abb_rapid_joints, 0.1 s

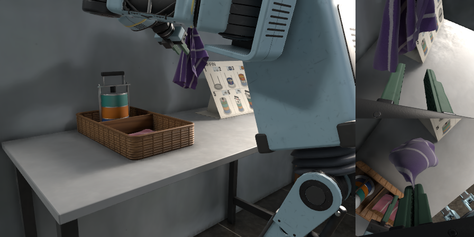R joints 141 11 -99 56 117 -107 81, 543 -103 451, -1 -3 -100, -58 -81 3, 2. L joints 121 38 -98 106 115 -34 -19, 501 -2 315, 18 -80 -57, -98 -22 0, 30. Torso joints 469. Base. Camera -365 800 304, 73 -65 -22, -67 -74 0
T_ROB_R: MoveAbsJ [140.7,11.4,-98.8,55.9,117.1,-107.4,81.3], vmax, fine, tool0;
T_ROB_R: g_MoveTo 2.2;
T_ROB_L: MoveAbsJ [120.6,38.2,-97.7,105.8,114.9,-33.8,-19.3], vmax, fine, tool0;
T_ROB_L: g_MoveTo 29.5;
Set_torso [468.7];
Set_base [0.0,0.0,0.0];

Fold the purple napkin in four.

T_ROB_R: g_MoveTo 4.2;
T_ROB_L: MoveAbsJ [120.5,37.1,-98.0,105.2,114.3,-33.4,-18.7], vmax, fine, tool0;
